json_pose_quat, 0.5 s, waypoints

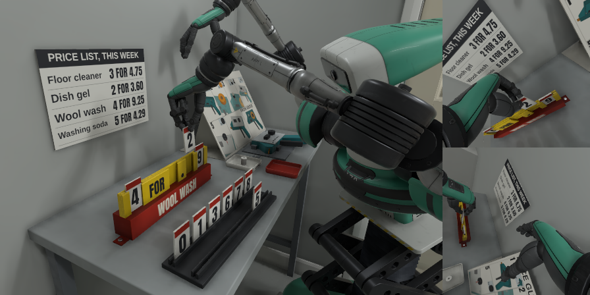R 474 -362 1146, 0 0 -100, 100 0 0, 96, tips 15 -12 123, 21 106 124, 4 106 125, -13 107 122, -28 104 102. L 567 -161 983, 4 -4 -100, -71 70 -6, 0, tips 15 -40 124, 24 -53 125, 6 -54 125, -10 -42 56, -22 -42 51. Base. Camera 695 504 1178, -29 -89 -35, -95 30 2
{"right": {"position": [0.474, -0.362, 1.146], "rotation": [0.000, -0.707, -0.707, 0.000], "gripper": 0.096, "thumb": [0.015, -0.012, 0.123], "index": [0.021, 0.106, 0.124], "middle": [0.004, 0.106, 0.125], "ring": [-0.013, 0.107, 0.122], "little": [-0.028, 0.104, 0.102]}, "left": {"position": [0.567, -0.161, 0.983], "rotation": [0.012, -0.384, 0.923, -0.025], "gripper": 0.000, "thumb": [0.015, -0.040, 0.124], "index": [0.024, -0.053, 0.125], "middle": [0.006, -0.054, 0.125], "ring": [-0.010, -0.042, 0.056], "little": [-0.022, -0.042, 0.051]}, "base": [0.000, 0.000, 0.000]}

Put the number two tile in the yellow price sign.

{"left": {"position": [0.569, -0.162, 0.977], "rotation": [0.014, -0.385, 0.923, -0.029], "thumb": [0.018, -0.055, 0.118], "index": [0.022, -0.046, 0.123], "middle": [0.005, -0.048, 0.122], "little": [-0.021, -0.041, 0.051]}}
